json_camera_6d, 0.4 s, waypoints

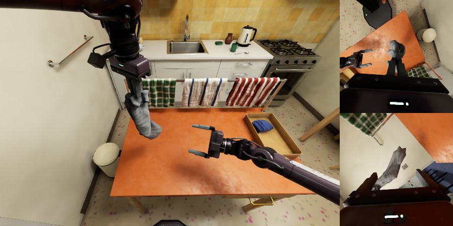R 106 117 603, -95 -16 28, -12 98 17, 110. L -111 -64 432, 0 69 72, -83 -40 39, 6. Base. Head 0 46. Camera 1605, 0 -69 -72
{"right": {"position": [0.106, 0.117, 0.603], "rotation": [0.300, -0.131, 0.945, -0.119, 0.978, 0.173], "gripper": 0.110}, "left": {"position": [-0.111, -0.064, 0.432], "rotation": [-0.561, 0.596, -0.575, -0.828, -0.402, 0.391], "gripper": 0.006}, "base": [0.000, 0.000, 0.000], "head": [0.000, 0.800]}

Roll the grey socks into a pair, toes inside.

{"right": {"position": [0.107, 0.117, 0.603], "rotation": [0.269, 0.094, 0.959, -0.183, 0.982, -0.045], "gripper": 0.110}, "left": {"position": [-0.111, -0.064, 0.432], "rotation": [-0.558, 0.598, -0.576, -0.830, -0.401, 0.389], "gripper": 0.000}, "base": [0.000, 0.000, 0.000], "head": [0.000, 0.800]}
